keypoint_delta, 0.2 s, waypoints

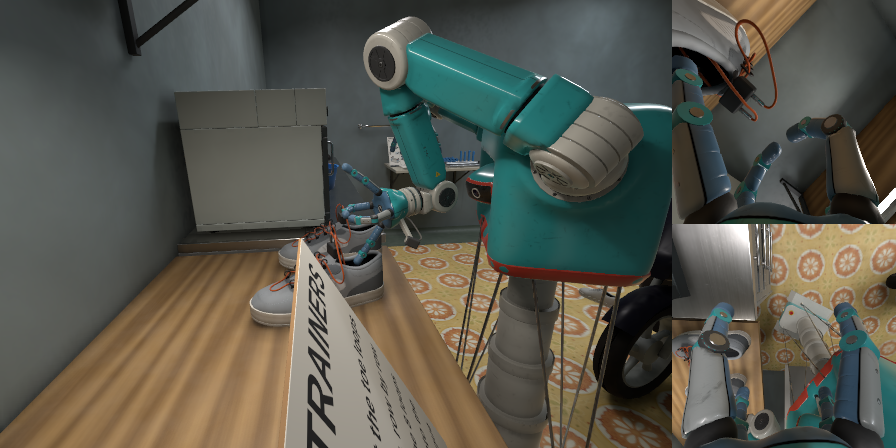R 229 89 982, -1 100 -2, 78 -1 -63, 126, tips 0 -73 123, 73 0 123, 0 73 123, -73 0 123. L 15 182 605, -92 10 -38, 39 -1 -92, 13, tips 0 13 111, 97 0 107, 0 -14 111, -96 0 109. Base. Camera 364, -1 30 95, 100 3 0

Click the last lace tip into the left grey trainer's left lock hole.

R500500500t500500500i500500500m500500500r500500500 L501499500498499505501499497t500501500i499500500m500501500r500500500 B500500500
